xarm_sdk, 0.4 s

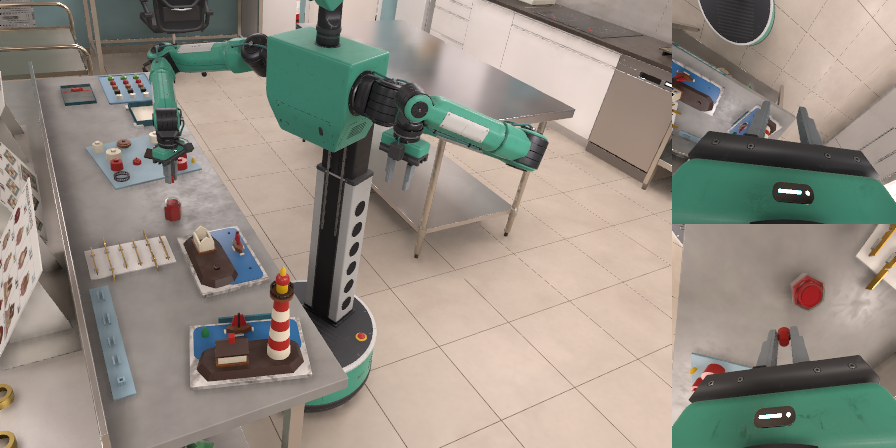R 403 -332 120, 1 1 -100, 97 26 1, 19. L 306 450 411, 0 -2 -100, 1 100 -2, 40. Base. Camera 1384 1017 1085, -68 -47 -56, -62 78 10
right.set_servo_cartesian([403.0, -332.3, 119.5, 179.4, -0.2, 105.1])
right.set_gripper_position(145)
left.set_servo_cartesian([306.2, 449.9, 410.8, -178.9, -0.2, 179.4])
left.set_gripper_position(309)
base.move(0.0, 0.0, 0.0)

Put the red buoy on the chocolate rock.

right.set_servo_cartesian([422.5, -229.3, 121.9, 179.4, -0.3, 105.2])
right.set_gripper_position(0)
left.set_servo_cartesian([306.2, 450.2, 410.7, -178.9, -0.2, 179.5])
base.move(-0.1, -0.2, 0.0)
